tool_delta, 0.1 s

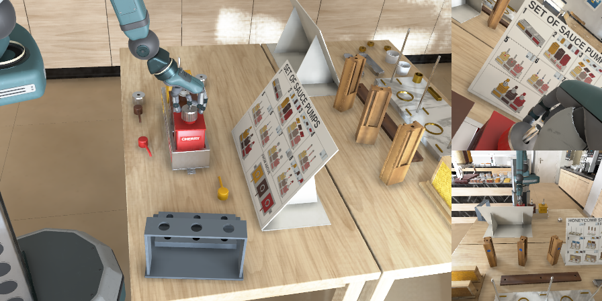R -51 747 1070, 0 100 8, 100 0 -4, 30, tips 15 16 125, 16 78 125, 7 45 69. Base. Camera 1723, 4 64 77, 100 -7 0

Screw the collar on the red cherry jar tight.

R500500500500500500492t479507500i520493500m500500499 B500500500
